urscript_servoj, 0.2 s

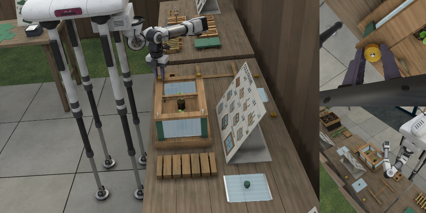R joints -12 92 69 146 72 99 159, 369 -231 190, 0 -1 -100, 91 -41 1, 26. Torso joints 614. Base. Camera 519 -1766 1058, -9 82 -56, 99 3 -11
servoj([-0.2081, 1.6121, 1.2049, 2.5429, 1.2521, 1.7338, 2.7689])
rq_move(195)
set_torso([0.614])
set_base([0.000, 0.000, 0.0000])

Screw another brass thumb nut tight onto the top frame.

servoj([-0.2307, 1.6872, 1.2221, 2.5401, 1.2272, 1.6666, 2.3166])
rq_move(170)
set_base([0.000, 0.000, 0.0002])
